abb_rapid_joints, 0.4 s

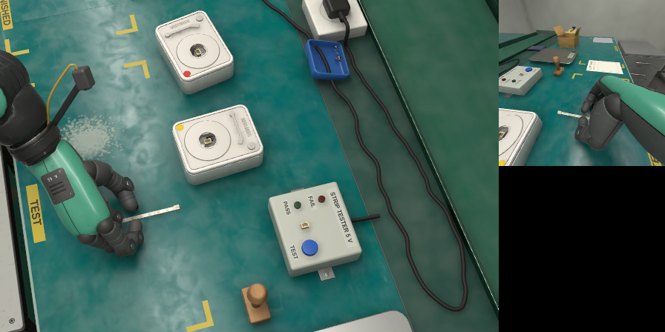R joints 24 -9 99 -28 -56 90, 521 -264 761, 50 2 -87, -7 -100 -6, 2, tips 24 42 133, 27 75 135, 9 54 93. Camera 549 -668 1656, 15 44 -89, 96 -27 3
MoveAbsJ [24.1,-8.6,99.0,-28.1,-56.0,89.9], vmax, fine, tool0;
g_MoveTo 2.0;
Set_thumb [24.0,42.0,133.2];
Set_index [26.7,74.7,135.5];
Set_middle [9.0,54.2,92.7];

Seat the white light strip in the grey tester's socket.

MoveAbsJ [24.1,-8.5,98.5,-28.3,-55.6,90.2], vmax, fine, tool0;
g_MoveTo 0.2;
Set_thumb [24.0,46.1,133.2];
Set_index [26.8,69.5,135.1];
Set_middle [9.0,54.2,92.8];
